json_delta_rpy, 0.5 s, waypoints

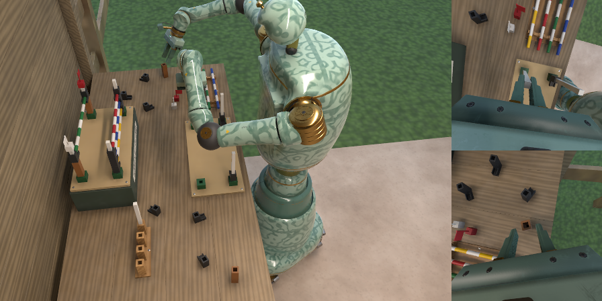R 486 -560 103, 47 18 -87, 36 -93 1, 38. L 389 -161 188, 0 -28 -96, -100 1 0, 11. Base. Camera 422 1055 1188, -9 -67 -74, -99 14 0

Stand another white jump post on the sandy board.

{"right": {"position": {"x": 12.5, "y": 7.5, "z": -31.8}, "rotation": {"roll": 0.5, "pitch": 0.0, "yaw": 0.5}}, "left": {"position": {"x": -0.2, "y": -0.7, "z": -20.1}, "grip": 0.06}, "base": {"forward": 0.2, "left": -0.2, "turn_left": 0.0}}
